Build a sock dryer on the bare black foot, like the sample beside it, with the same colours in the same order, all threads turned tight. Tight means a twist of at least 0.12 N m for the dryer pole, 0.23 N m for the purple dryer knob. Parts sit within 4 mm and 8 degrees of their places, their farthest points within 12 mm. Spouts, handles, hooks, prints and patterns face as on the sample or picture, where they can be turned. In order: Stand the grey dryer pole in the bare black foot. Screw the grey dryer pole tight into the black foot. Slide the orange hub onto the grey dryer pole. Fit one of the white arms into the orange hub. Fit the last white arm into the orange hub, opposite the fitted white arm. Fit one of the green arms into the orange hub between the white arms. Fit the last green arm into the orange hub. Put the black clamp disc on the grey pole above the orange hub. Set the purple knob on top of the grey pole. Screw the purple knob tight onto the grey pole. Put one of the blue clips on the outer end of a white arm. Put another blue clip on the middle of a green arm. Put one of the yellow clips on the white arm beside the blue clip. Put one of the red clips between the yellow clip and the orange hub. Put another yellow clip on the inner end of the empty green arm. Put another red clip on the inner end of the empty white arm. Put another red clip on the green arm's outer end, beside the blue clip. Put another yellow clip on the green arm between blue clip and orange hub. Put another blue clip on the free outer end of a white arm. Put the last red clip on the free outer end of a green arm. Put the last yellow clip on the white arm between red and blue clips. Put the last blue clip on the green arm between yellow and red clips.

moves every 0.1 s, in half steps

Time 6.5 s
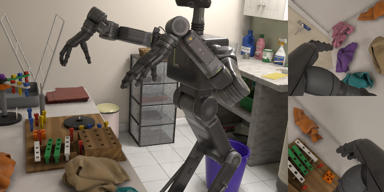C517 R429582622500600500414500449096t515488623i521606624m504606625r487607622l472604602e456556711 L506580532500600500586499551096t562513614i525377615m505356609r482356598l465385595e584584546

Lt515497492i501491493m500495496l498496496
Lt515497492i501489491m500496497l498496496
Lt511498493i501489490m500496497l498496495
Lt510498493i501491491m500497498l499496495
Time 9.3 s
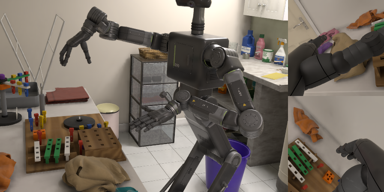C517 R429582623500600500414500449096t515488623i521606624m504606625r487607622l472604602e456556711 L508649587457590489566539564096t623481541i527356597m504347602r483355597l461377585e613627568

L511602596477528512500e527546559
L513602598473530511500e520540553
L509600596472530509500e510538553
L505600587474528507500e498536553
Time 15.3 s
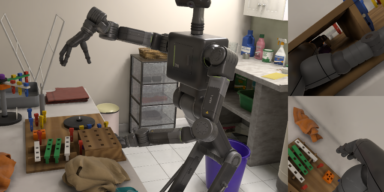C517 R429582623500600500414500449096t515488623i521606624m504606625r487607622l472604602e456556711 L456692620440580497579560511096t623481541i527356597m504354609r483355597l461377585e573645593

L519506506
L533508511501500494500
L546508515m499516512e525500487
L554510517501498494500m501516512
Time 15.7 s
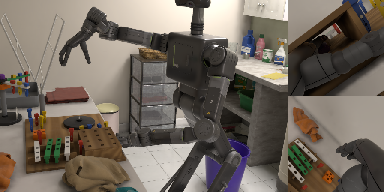C517 R429582623500600500414500449096t515488623i521606624m504606625r487607622l472604602e456556711 L460692621440580497580559511096t623481541i527356597m503350606r483355597l461377585e576645592

L556512517502498492500m502515513
L552512515m501514512
L544508515m501508505
L543504517501500496500
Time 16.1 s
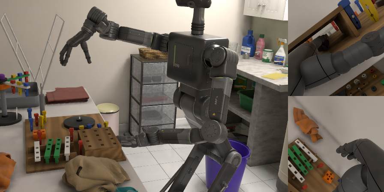C517 R429582623500600500414500449096t515488623i521606624m504606625r487607622l472604602e456556711 L470694624443582497581557513096t623481541i527356597m505364618r483355597l461377585e583646591

L545502517e532500494
L549502518e532500494
L549500518e533500497
L547500518
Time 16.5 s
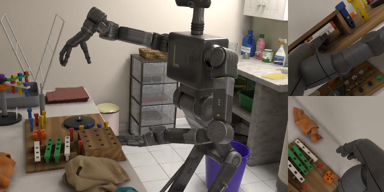C517 R429582623500600500414500449096t515488623i521606624m504606625r487607622l472604602e456556711 L479694628443582498582556513096t623481541i527356597m506364616r483355597l461377585e590646590

L545500517
L545500517
L542500517
L534500513
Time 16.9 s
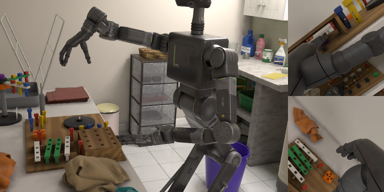C517 R429582623500600500414500449096t515488623i521606624m504606625r487607622l472604602e456556711 L488694631443582498582556513096t623481541i527356597m506364616r483355597l461377585e597646590

L521500508
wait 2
L502500500
hold
Lm501491494
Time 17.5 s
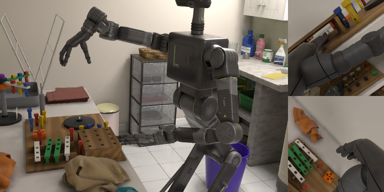C517 R429582623500600500414500449096t515488623i521606624m504606625r487607622l472604602e456556711 L491694632443582498582556513096t623481541i527356597m506363616r483355597l461377585e599646591

Lm501485487
Lm501485487
Lm499489489
Lm498497496
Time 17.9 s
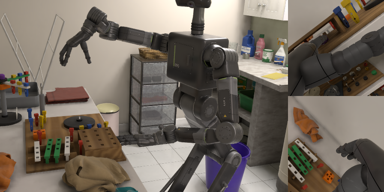C517 R429582623500600500414500449096t515488623i521606624m504606625r487607622l472604602e456556711 L491694632444583498582556513096t623481541i527356597m506346601r483355597l461377585e599646591

Lm498501500
hold
hold
hold
hold
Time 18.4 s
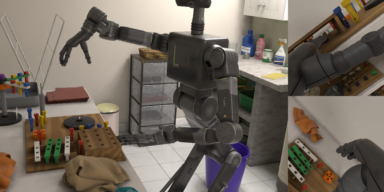C517 R429582623500600500414500449096t515488623i521606624m504606625r487607622l472604602e456556711 L491694632444583498582556513096t623481541i527356597m504347602r483355597l461377585e599646591

L511498486500492502500
L521498468500484502500e519496498
L527496457497478504500e525496497
L526496452497478504500
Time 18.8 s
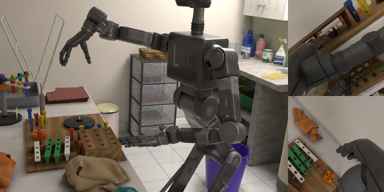C517 R429582623500600500414500449096t515488623i521606624m504606625r487607622l472604602e456556711 L495694625443582491579558521096t623481541i527356597m504347602r483355597l461377585e602646590

L517498457497480504500
L500498459497484504500
L476498467498490502500
L454498474
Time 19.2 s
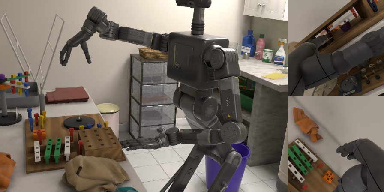C517 R429582623500600500414500449096t515488623i521606624m504606625r487607622l472604602e456556711 L494694618443580484576559528096t623481541i527356597m504347602r483355597l461377585e604646591

L443498480
L440498482
L443498480e451500498
L443498480e449498498
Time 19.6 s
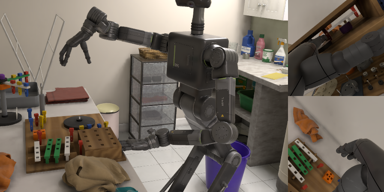C517 R429582623500600500414500449096t515488623i521606624m504606625r487607622l472604602e456556711 L480694613443581484576559528096t623481541i527356597m504347602r483355597l461377585e595647591

L443496480e451498500
L444496483e453500503
L452496484e459500502
L464498487e469498502
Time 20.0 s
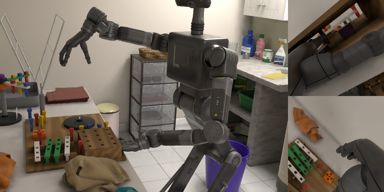C517 R429582623500600500414500449096t515488623i521606624m504606625r487607622l472604602e456556711 L469694609443581484576559528096t623481541i527356597m504347602r483355597l461377585e585646591

L481498494e483498503
Le494498501
hold
hold
hold
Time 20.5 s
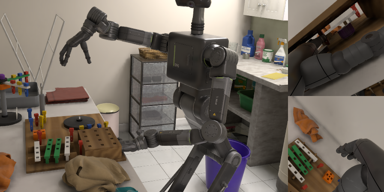C517 R429582623500600500414500449096t515488623i521606624m504606625r487607622l472604602e456556711 L468694609443581484576559528096t623481541i527356597m504347602r483355597l461377585e583646592

Lm500514513
hold
Lm500512510
Lm500508506
Lm499511507
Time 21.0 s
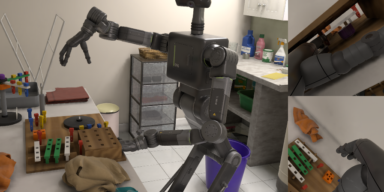C517 R429582623500600500414500449096t515488623i521606624m504606625r487607622l472604602e456556711 L468693609442580484575560528096t623481541i527356597m504359612r483355597l461377585e583646592

Lm499512508
Lm499514509
Lm499515509
Lm499516509
Lm500516509
Lm500516509
hold
L506506501m501516509
L513508505
